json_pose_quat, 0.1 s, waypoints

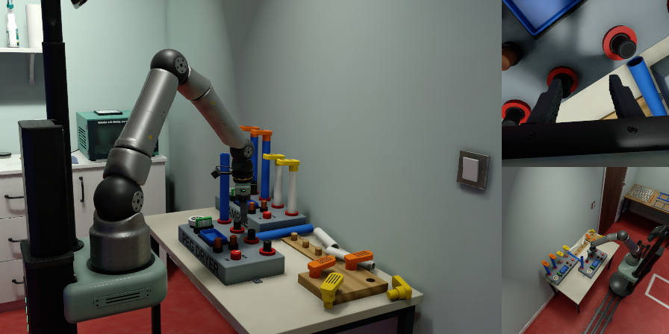R 494 221 140, 9 7 -99, 48 87 11, 54. Base. Camera -239 -1198 662, 46 86 -22, 89 -47 2
{"arm": {"position": [0.494, 0.221, 0.140], "rotation": [0.035, 0.251, 0.966, 0.048], "gripper": 0.054}, "base": [0.000, 0.000, 0.000]}

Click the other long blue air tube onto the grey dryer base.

{"arm": {"position": [0.526, 0.251, 0.135], "rotation": [0.054, 0.178, 0.980, 0.065], "gripper": 0.053}, "base": [0.000, 0.001, 0.000]}
